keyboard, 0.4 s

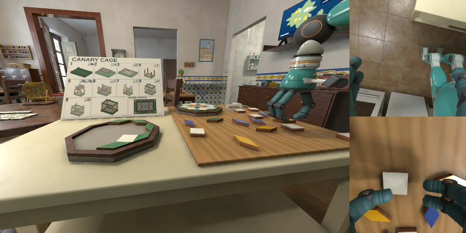R 348 116 364, -1 100 1, -98 -1 -19, 39, tips 0 -28 129, 12 27 131, -12 27 131. L -401 -113 -21, 1 100 0, 95 0 32, 126, tips 0 75 145, 12 -74 147, -12 -74 147. Base. Head -19 16. Camera 156, 0 27 96, 100 0 0

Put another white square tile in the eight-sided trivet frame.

R> d15 f5 w3 e5
